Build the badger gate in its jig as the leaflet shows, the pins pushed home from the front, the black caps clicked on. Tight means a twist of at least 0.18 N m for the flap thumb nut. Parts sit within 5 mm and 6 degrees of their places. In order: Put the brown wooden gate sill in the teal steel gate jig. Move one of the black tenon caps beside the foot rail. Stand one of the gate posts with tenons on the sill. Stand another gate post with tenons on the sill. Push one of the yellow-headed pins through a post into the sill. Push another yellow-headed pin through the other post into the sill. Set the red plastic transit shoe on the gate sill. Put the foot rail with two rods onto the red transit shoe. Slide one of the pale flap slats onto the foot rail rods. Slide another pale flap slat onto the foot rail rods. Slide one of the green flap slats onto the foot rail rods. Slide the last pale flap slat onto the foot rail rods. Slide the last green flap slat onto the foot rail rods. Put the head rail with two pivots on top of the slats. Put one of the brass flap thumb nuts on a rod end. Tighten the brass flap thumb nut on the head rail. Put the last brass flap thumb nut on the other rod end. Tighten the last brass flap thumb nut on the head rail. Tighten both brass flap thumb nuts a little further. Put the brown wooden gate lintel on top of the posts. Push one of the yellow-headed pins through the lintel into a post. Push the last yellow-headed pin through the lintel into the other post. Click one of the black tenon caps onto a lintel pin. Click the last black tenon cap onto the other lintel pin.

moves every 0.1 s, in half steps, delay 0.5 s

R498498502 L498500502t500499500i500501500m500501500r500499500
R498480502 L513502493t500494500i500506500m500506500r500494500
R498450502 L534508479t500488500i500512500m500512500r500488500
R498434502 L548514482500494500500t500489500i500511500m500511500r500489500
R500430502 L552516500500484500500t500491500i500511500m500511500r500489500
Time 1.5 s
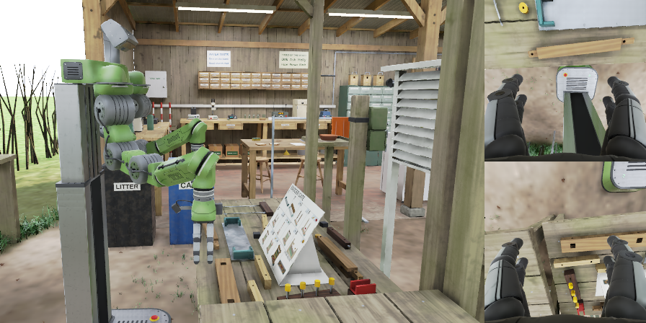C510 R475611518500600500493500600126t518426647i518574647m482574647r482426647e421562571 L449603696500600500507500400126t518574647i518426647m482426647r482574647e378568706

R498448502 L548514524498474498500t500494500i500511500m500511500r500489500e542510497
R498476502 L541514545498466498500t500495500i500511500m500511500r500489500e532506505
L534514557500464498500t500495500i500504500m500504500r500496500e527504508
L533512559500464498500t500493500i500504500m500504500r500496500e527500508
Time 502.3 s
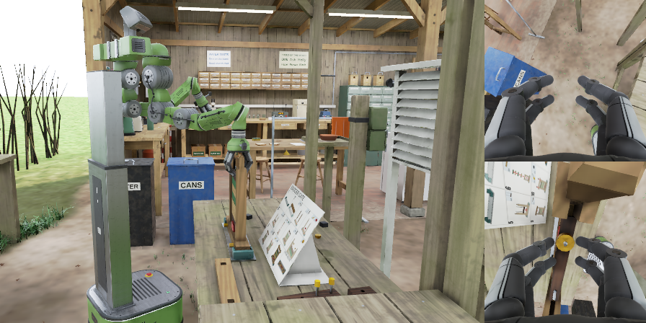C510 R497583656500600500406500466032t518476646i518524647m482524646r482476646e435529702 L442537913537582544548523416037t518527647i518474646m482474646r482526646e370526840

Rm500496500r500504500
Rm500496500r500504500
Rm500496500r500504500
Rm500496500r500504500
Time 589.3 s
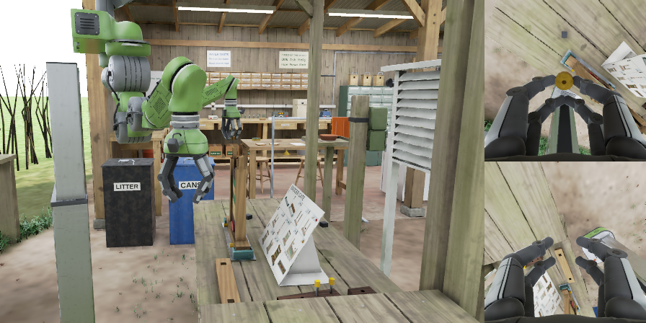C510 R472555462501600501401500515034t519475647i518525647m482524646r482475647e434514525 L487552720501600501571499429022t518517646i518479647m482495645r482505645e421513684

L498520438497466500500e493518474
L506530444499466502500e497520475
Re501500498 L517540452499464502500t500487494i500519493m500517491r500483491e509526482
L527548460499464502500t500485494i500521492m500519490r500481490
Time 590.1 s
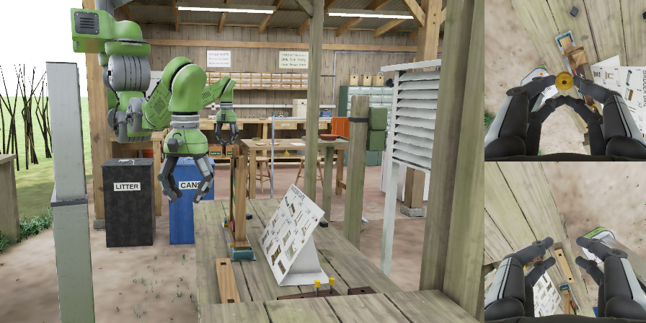C510 R472555462501600501401500515034t519475647i518525647m482524646r482475647e434515525 L483556690501600501597500476022t518517646i518479646m482495645r482505645e413520669

L514524496500488497500t500484494i500523491m500520489r500480489
hold
Lt500487495i500519493m500517491r500483491
Lt500492497i500512496m500510495r500490495
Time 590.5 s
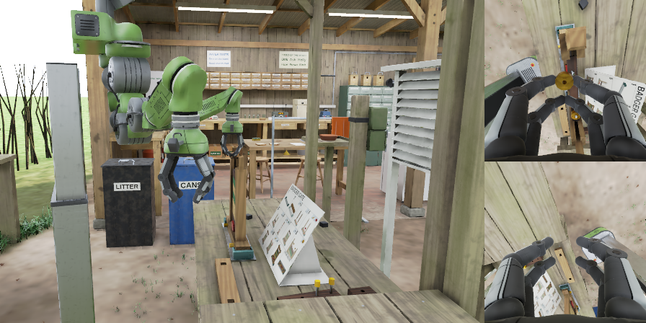C510 R472555462501600501401500515034t519475647i518525647m482524646r482475647e434515525 L491569683500600501600500503022t518517646i518479646m482495645r482505646e418527667

Lt500494497i500510497m500508496r500492496
hold
L498502503
L498508503498498499500
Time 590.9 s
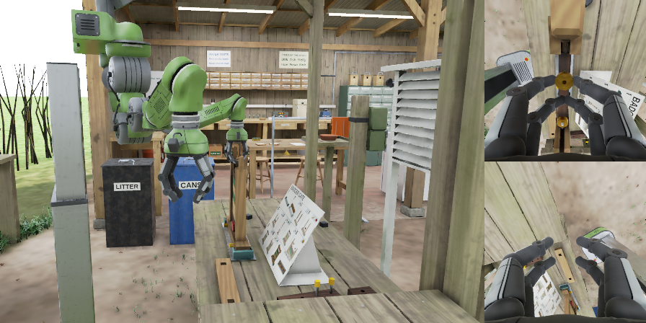C510 R472555462501600501401500515034t519475647i518525647m482524646r482475647e434515525 L495575681500600501599499513022t518517646i518479646m482495645r482505645e421530666

L499514502498496499500
L499516502
L496514502
L496510502
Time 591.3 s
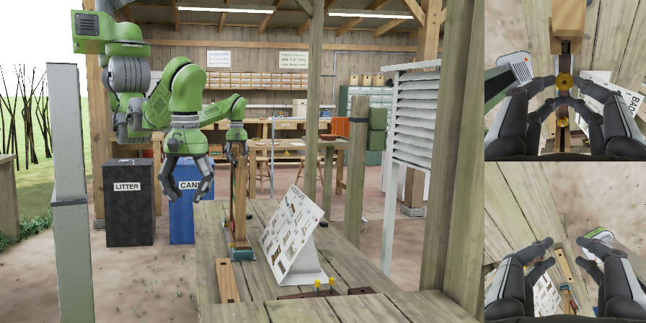C510 R472555462501600501401500515034t519475647i518525647m482524646r482475647e434515525 L495575681501600501599499513023t518518646i518479646m482494646r482506646e421531666

L497506500
hold
hold
hold
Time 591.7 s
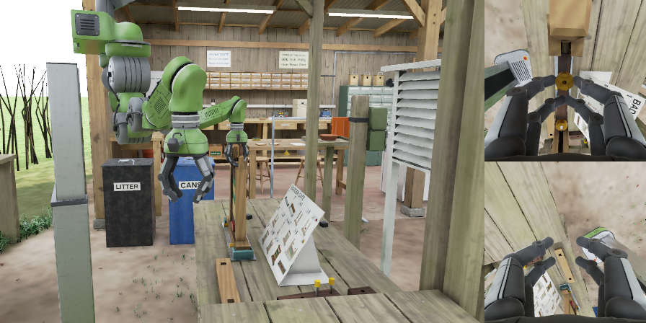C510 R472555462501600501401500515034t519475647i518525647m482524646r482475647e434515525 L495578681501600500599499515023t518518646i518479646m482494646r482506646e421532666

L496504502500492500500
L497508500500484503500
L499508502499474502500
L502504501500466500500
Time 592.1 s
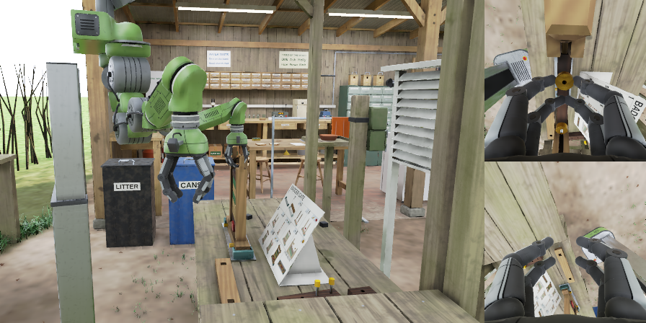C510 R472555462501600501401500515034t519475647i518525647m482524646r482475647e434515525 L495579681501600500599499515023t518518646i518479646m482494646r482506646e421533666

L503502502500464500500
L502502504500464500500
L502502504500464500500
L500500503500464500500
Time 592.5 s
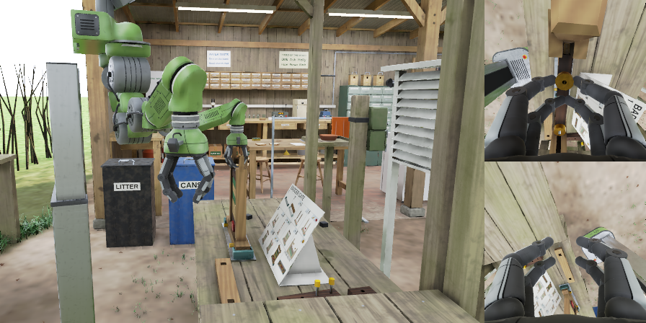C510 R472555462501600501401500515034t519475647i518525647m482524646r482475647e434515525 L495580681500600500598500521023t518518646i518479646m482494646r482506646e421534666

L500500503500464500500
L502500504501464498500
L502500504501470498500
L500500503500478500500
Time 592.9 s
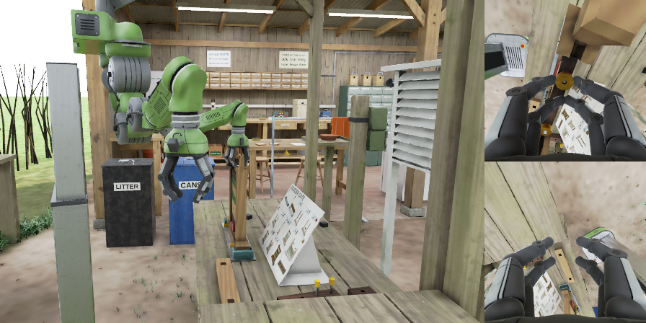C510 R472555462501600501401500515034t519475647i518525647m482524646r482475647e434515525 L496582682500600500589500546023t518518646i518479646m482494646r482506646e422535667

L498500503500488500500
Lt500492498i499511497m500510496r500490496
L497498500
L497498500498500499500i499512496m500510495r500489495
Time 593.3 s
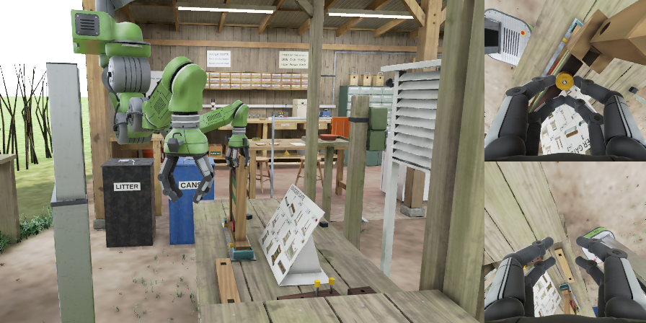C510 R472555462501600501401500515034t519475647i518525647m482524646r482475647e434515525 L497582682500600500573500568023t518518646i518479646m482494646r482506646e423536667

Lt500492497i499512496m500511495
Lt500491497i499512496
L497500500500506500500i499513495m500512494r500488494
L492500497500540500500t501490497i499514495
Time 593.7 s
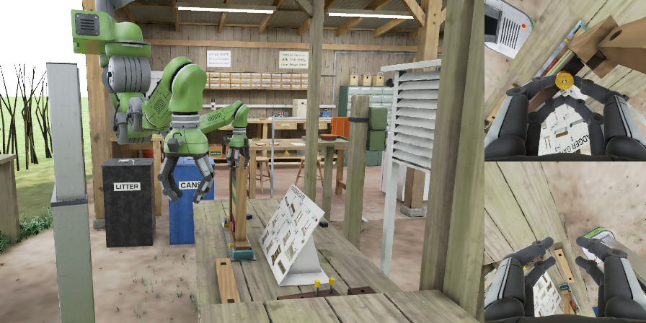C510 R472555462501600501401500515034t519475647i518525647m482524646r482475647e434515525 L498582683500600501565500576022t518517646i518480646m482494646r482506646e424537667

L488500493500576500500i499514495m500513494r500487494
L484500495500592500500t500490496i499514495
L482500496500594500500t500488495i499517494m500515492r500485492
L483500499500596500500t500487495i499519493m500518491r500482491
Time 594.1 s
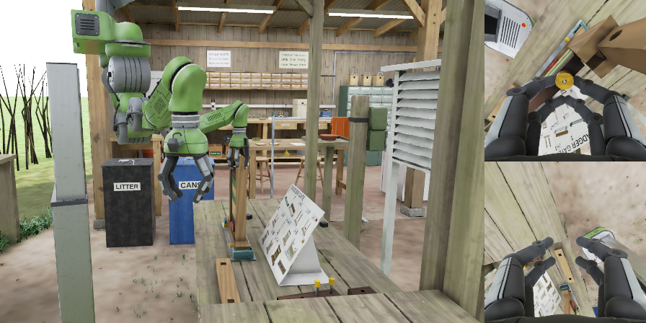C510 R472555462501600501401500515034t519475647i518525647m482524646r482475647e434515525 L498582683500600500565500576022t518517646i518480646m482494646r482506646e424537667

L483500502500596500500t500485494i499522491m500520489r500480489
L483500505500594500500i499522491
L484498508500588500500i499522491
L488498506500556500500i499522491r500480489
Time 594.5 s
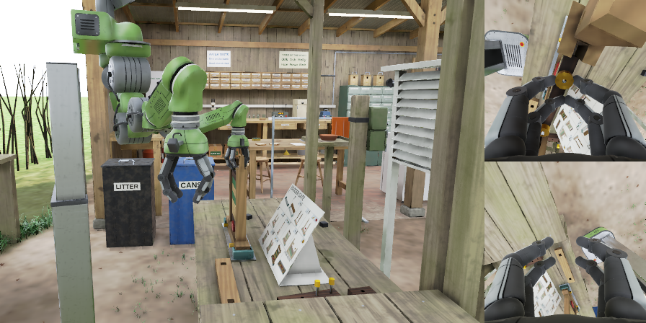C510 R472555461501600501401500515034t519475647i518525647m482524646r482475647e434515525 L496582681500600500593500537021t519517646i518480646m482494646r482505646e422535667

L495498503500520500500
hold
hold
hold
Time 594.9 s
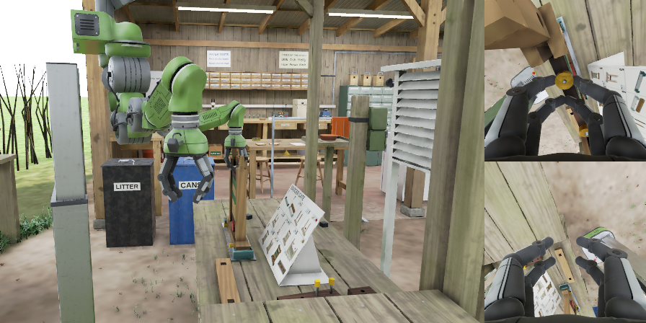C510 R472555462501600501401500515034t519475647i518525647m482524646r482475647e434515525 L493582681500600500594500467021t519517646i518480646m482495645r482505645e418533666

Lt500492497i500511496m500511495r500489495
Lt501500500i500501500m500501500r500499500
Lt500501500i500499500m500499500r500501500
Lt500501500i500499500m500499500r500501500
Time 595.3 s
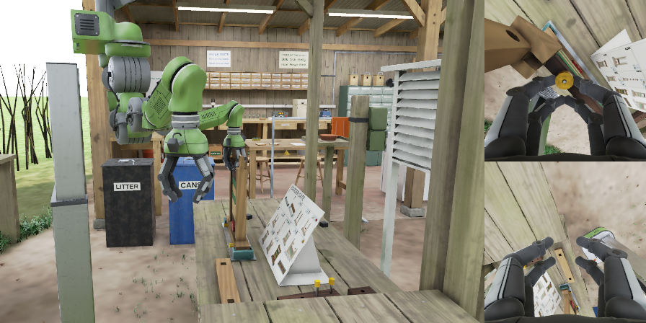C510 R472555462501600501401500515034t519475647i518525647m482524646r482475647e434515525 L492582682500600500583500444021t519517646i518480646m482495645r482505645e417532666

L497500500t500501499i500498499m500498499r500502499
Lt500502500i500498500m500498500r500502500
Lt500508500i500491500m500487500r500512500
Lt500507501i500493501m500485501r500516501
Lt500503500i500496500
Li500501500m500493500
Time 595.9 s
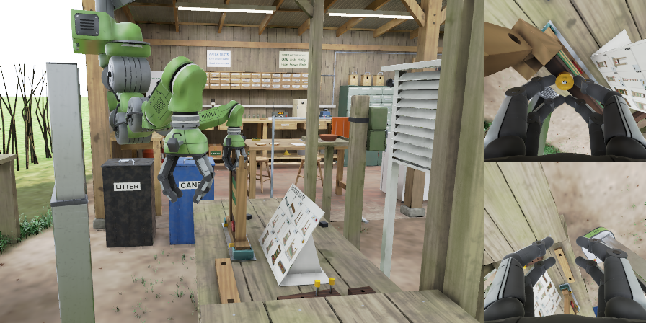C510 R472555462501600501401500515034t519475647i518525647m482524646r482475647e434515525 L492582682500600500583500445026t519519646i518478646m482492646r482507646e417532666

L500498500500478500500i500503500
L506496499500440500500i500504500m500498500
L510498497500412500500
L511498499500404500500
L512498501500404500500
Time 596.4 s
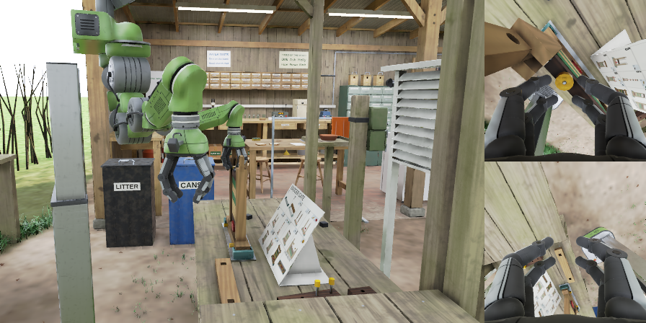C510 R472555462501600501401500515034t519475647i518525647m482524646r482475647e434515525 L492582682500600500583500445039t519526647i518471647m482479646r482521647e417532666

L512498504500404500500
L511500506501404498500
L508500509501404498500
L505498509498426499500
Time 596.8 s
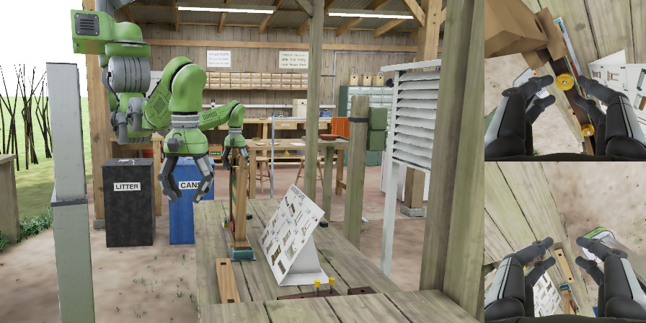C510 R472555462501600501401500515034t519475647i518525647m482524646r482475647e434515525 L493582681500600500598500481035t519525647i518474646m482476646r482524647e419534666

L502498504498464499500
hold
L497498500
hold
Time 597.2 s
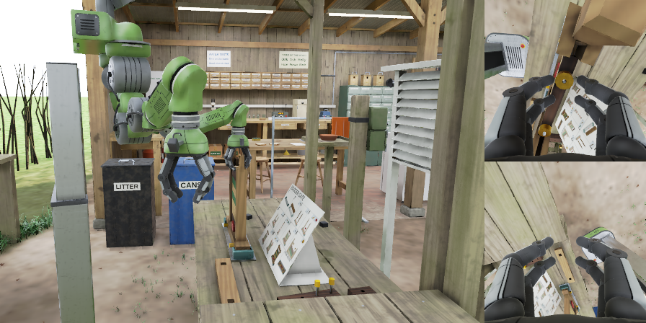C510 R472555462501600501401500515034t519475647i518525647m482524646r482475647e434515525 L497582682500600500586500551034t519525647i518475646m482476646r482524647e423536667

L496498502500500500500
Lt500497500i500502500m500502500r500497500
L496498502500502500500t500495500i500504500m500504500r500495500
L494498501i500504500m500505500
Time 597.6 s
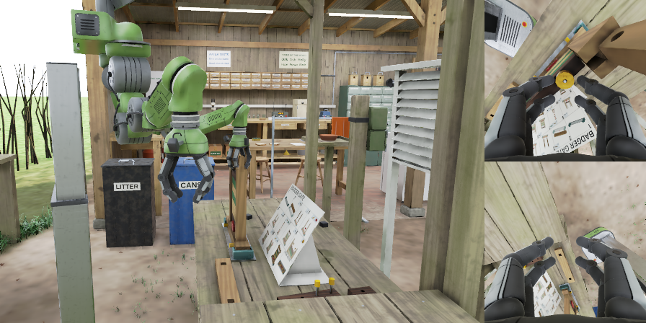C510 R472555462501600501401500515034t519475647i518525647m482524646r482475647e434515525 L498582683500600500564500577034t519525647i518475646m482476646r482524647e424537667

L494498501500502500500t500497500i500504500
L496498499500510500500t500493498i500510497m500509497r500490497
L492500497500540500500t500483493i500524490m500523490r500476489
L487500494500574500500t500475488i500534482m500532483r500467482
L484498495500590500500t499480491i500528487m500519491r500481490
L484498495500596500500t499484494i500522491m500509497r500491497
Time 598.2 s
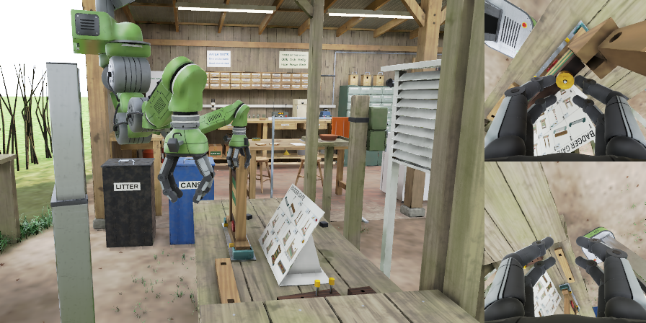C510 R472555462501600501401500515034t519475647i518525647m482524646r482475647e434515525 L497582683500600500564500576027t519521647i518478646m482479646r482520647e424537667

L483498499500598500500t500489497i500517495m500503500r500496500
L482498501500596500500t500492498i500512497m500500501r500500501
L482498504500596500500t500493498i500509497m500497501r500503501
L483498505500590500500t500495499i500507498m500495502r500504502
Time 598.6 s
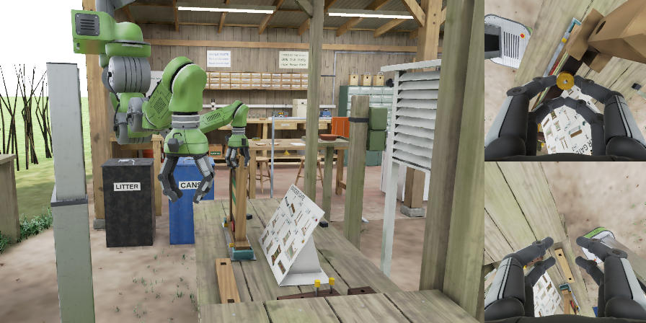C510 R472555462501600501401500515034t519475647i518525647m482524646r482475647e434515525 L496582682500600500584500554021t519518646i518481645m482494641r482505641e422537667

Re501502498 L489500504500556500500t500496499i500506499m500494502r500505502e493484499
Lt500496499i500504499m500495502r500505502
L498500503500502500500t500497499m500496501r500505501
Li500503499m500497501r500504501
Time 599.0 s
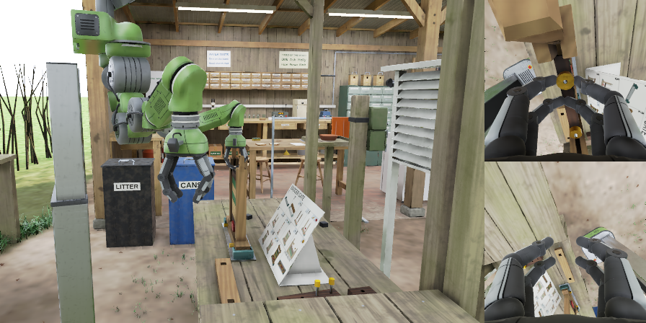C510 R472555462501600501401500515034t519475647i518525647m482524646r482475647e434515525 L493582681500600500599500484022t518519646i518481646m482493643r482506643e419534666

L497500500t500498499m500497501
L497498500500494500500i500502499
L503500500500460500500t500499500i500501500m500501500r500499500
L508500496500422500500t500501500i500499500
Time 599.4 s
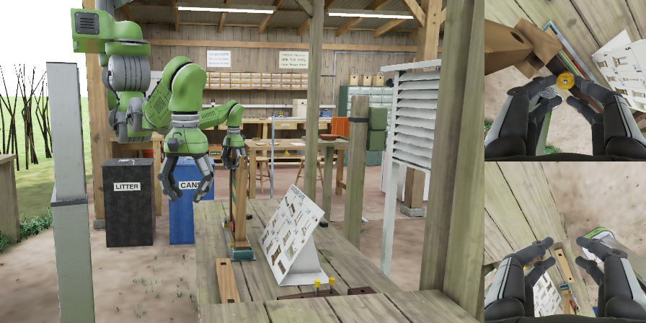C510 R472555462501600501401501515034t519475647i518525647m482524646r482475647e434515525 L491582682500600500583500444024t518519647i518480647m482487645r482511645e417532666

L512498497500406500500m500500499r500500499
L513498500500404500500t500502500i500498500m500498500r500502500
L510498503500404500500t500503500i500497500m500497500r500503500
L511498506500404500500t500504500i500496500m500494501r500507501
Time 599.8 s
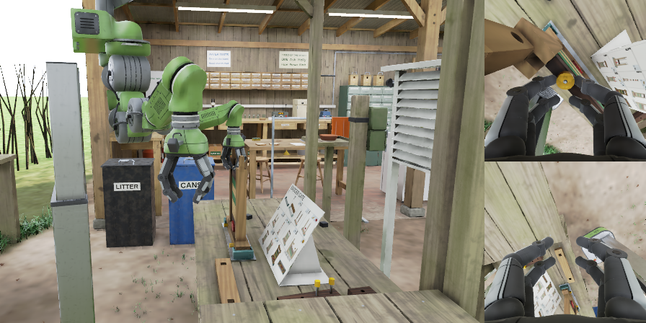C510 R472555462501600501401500515034t519475647i518525647m482524646r482475647e434515525 L491582682500600500584500446024t518520647i518479647m482484646r482514645e417532666

L511498509501404498500i500497500m500494501r500508501
L508500509501410498500t500501500i500499500m500495501r500507501
L502500507498444499500m500496501
L499498502498480499500r500503501
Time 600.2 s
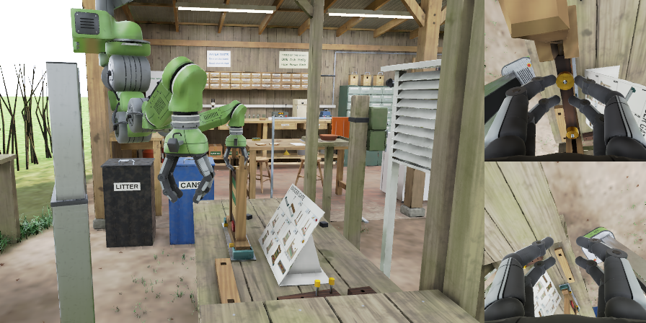C510 R472555462501600501401500515034t519475647i518525647m482524646r482475647e434515525 L494582681500600500600500508027t518521647i518478647m482484645r482514645e420534666

hold
Lm500499500r500501500
hold
hold
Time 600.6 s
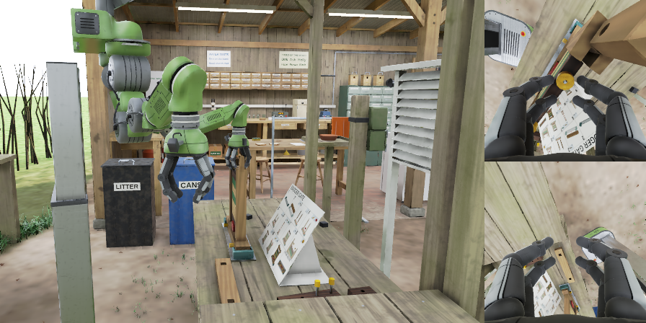C510 R472555462501600501401500515034t519475647i518525647m482524646r482475647e434515525 L497582683500600501571500571034t518525647i518475647m482478646r482522646e423536667

L498498503500502500500t500494500i500505500m500505500r500495500
hold
L496500502500502500500t500498500i500502500m500502500r500499500
L496500499500510500500t500492497i500512496m500512496r500489496
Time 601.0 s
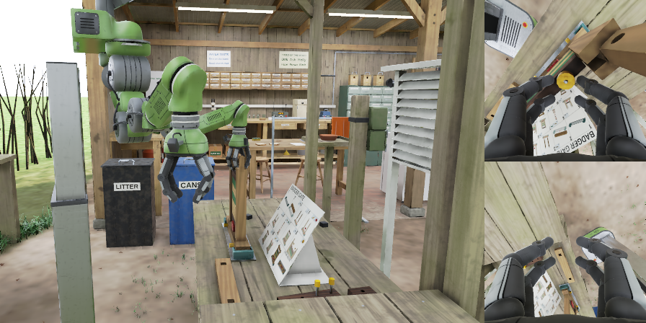C510 R472555462501600501401500515034t519475647i518525647m482524646r482475647e434515525 L497582683500600500564500577034t518525647i518475647m482476647r482524647e424537667

L492498497500540500500t500483493i500525490m500524490r500477490
L488498493500574500500t500479490i500530486m500528486r500472487
L485498493500590500500t500482492i500524489m500515492r500485493
L482498496500596500500t500486495i500519493m500505499r500495499
L483498499500596500500t500490497i500514496m500501501r500499501
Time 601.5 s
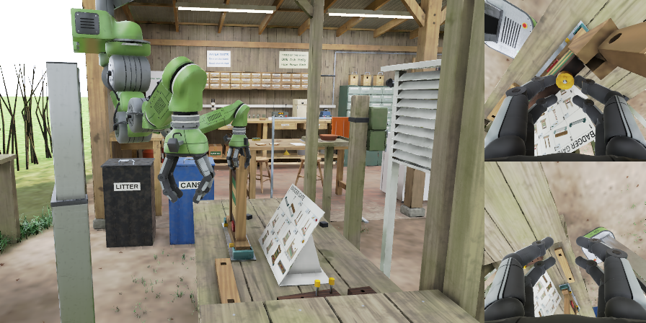C510 R472555462501600501401500515034t519475647i518525647m482524646r482475647e434515525 L497582683500600500565500576026t518520647i518478647m482480647r482520647e424536667

L482498501500596500500t500492498i500510497m500498502r500502502
L482498504500598500500t500494498i500508498m500496502r500504502
L485498506498590499500t500495499i500506498m500495502r500506502
L489498504498556499500t499496499i500505499m500494502r500506502
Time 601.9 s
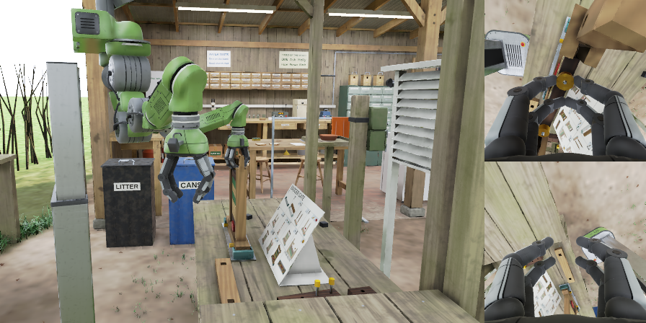C510 R472555462501600501401500515034t519475647i518525647m482524646r482475647e434515525 L496582682500600500592500538021t519518646i518481646m482495641r482506641e422535667

L493500502500520500500i500504499m500495502r500505502
Lt500497499i500503499m500496501r500504501
Lm500497501r500503501
L499498502500492500500t500498499i500502499
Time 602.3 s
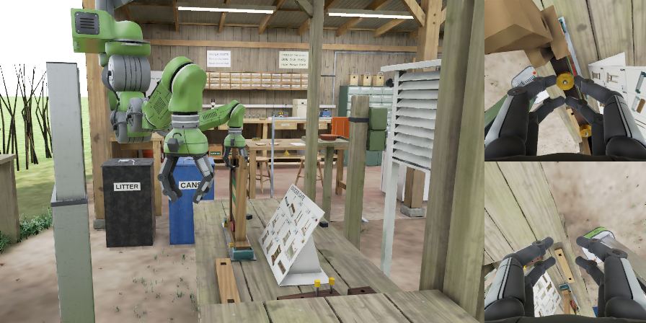C510 R472555462501600501401500515034t519475647i518525647m482524646r482475647e434515525 L492582682500600500594500467022t519519647i518481646m482492643r482508643e418533666

L503498500500460500500t500499500i500501500m500501500r500499500
L508500496500424500500t500501500i500500501
L511500499500406500500t500501500i500499500m500500499r500500499
L513498500500402500500t500502500i500499500m500498500r500502500
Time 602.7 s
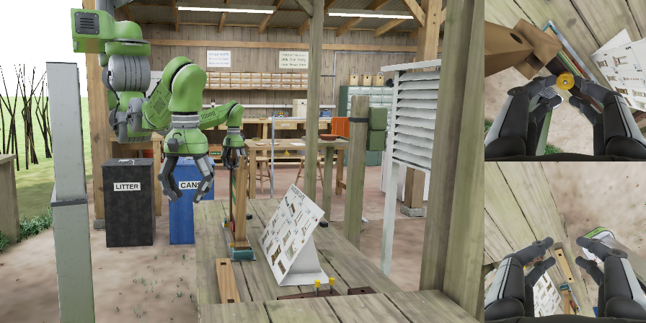C510 R472555462501600501401500515034t519475647i518525647m482524646r482475647e434515525 L491582682500600500583500444023t518519647i518480647m482486646r482514645e417532666

L512498501500402500500t500502500i500498499m500497500r500503500
L512500504501404498500t500504500i500496500m500493501r500506501
L509500507501404498500i500497500m500492501r500507501
L508498509500410500500
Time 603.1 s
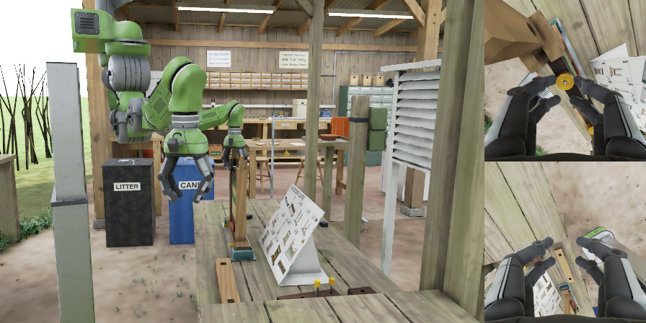C510 R472555462501600501401500515034t519475647i518525647m482524646r482475647e434515525 L493582681500600500596500471025t519520647i518479647m482486646r482515646e418534666

L502498507500444500500
L498498503498480499500r500502501
Lm500499500
Lm500499500r500501500
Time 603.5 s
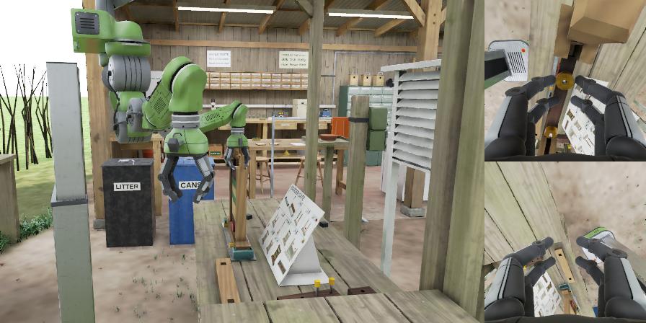C510 R472555462501600501401500515034t519475647i518525647m482524646r482475647e434515525 L496582682500600500591500542030t519523647i518477647m482483646r482518646e422536667

hold
hold
L499500502500502500500t500494500i500505500m500505500r500495500
hold
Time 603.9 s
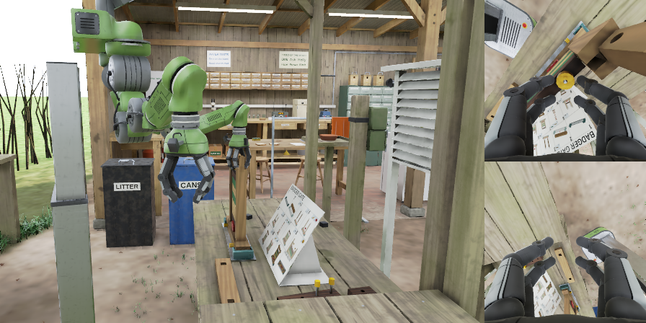C510 R472555462501600501401500515034t519475647i518525647m482524646r482475647e434515525 L497582683500600500564500577033t519525647i518475647m482477646r482523646e424537667

L497498500500504500500t500498500i500502500m500501500r500498500
L496498499500510500500t500492497i500512496m500511496r500488496
L492498497500540500500t500499500i500503500m500501500r500499500
L488498493500572500500
L485498493501590498500
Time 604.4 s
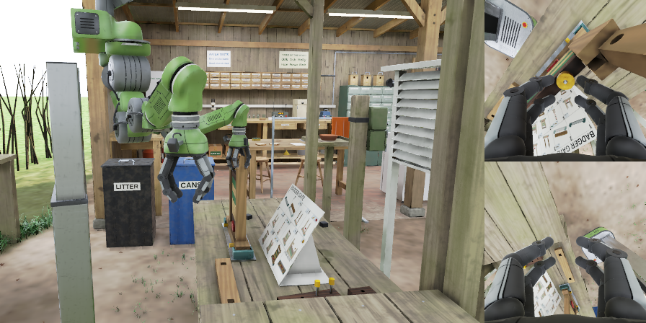C510 R472555462501600501401500515034t519475647i518525647m482524646r482475647e434515525 L497582683500600500564500576031t519523647i518476647m482477646r482523647e424537668

L482500496500596500500
L483500499500598500500t500498499i500503499
L483500499500596500500
L483498505500596500500i500503499
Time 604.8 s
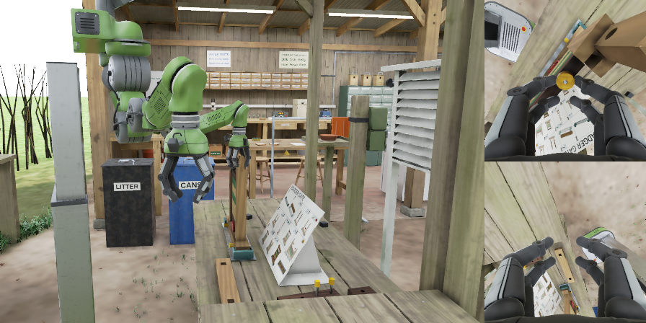C510 R472555462501600501401500515034t519475647i518525647m482524646r482475647e434515525 L497582682500600500575500567023t519519647i518480646m482485645r482515645e423537667

L485498506500590500500i500503499
L489498504500556500500
L493498502500520500500t499498499
Li500504499
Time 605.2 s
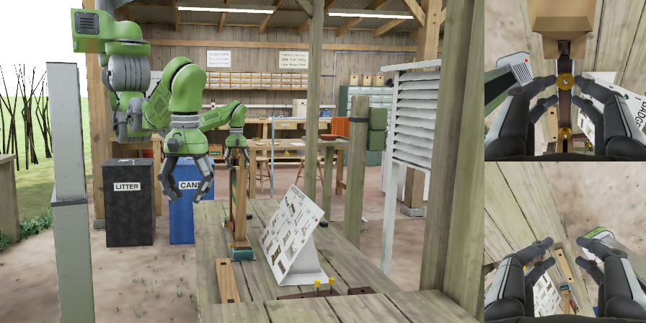C510 R472555462501600501401500515034t519475647i518525647m482524646r482475647e434515525 L494582681500600500600500502024t519520647i518480647m482481646r482519646e420535666

Lt499497499
Lt500497499
L500498500500492500500t500501499i500501498m500497500r500503500
Re501502498 L504498498500460500500t500504499i500498498m500494500r500506500e506496499
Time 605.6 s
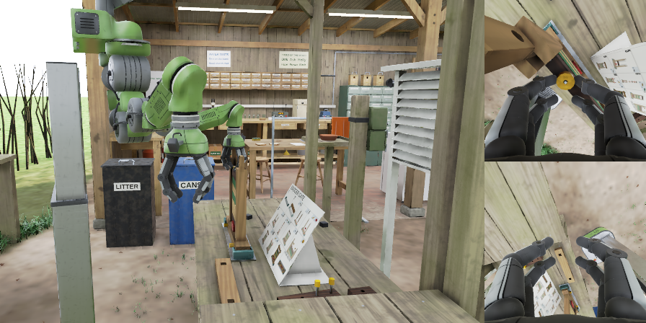C510 R472555462501600501401500515034t519475647i518525647m482524646r482475647e434515525 L492582682500600500584500445024t519520647i518480647m482481646r482519646e417533666

L508498496500424500500i500497498m500495500r500505500
L510500497500408500500t500503500i500496499
L513500500501404498500t500502501i500497501
L513500503501402498500
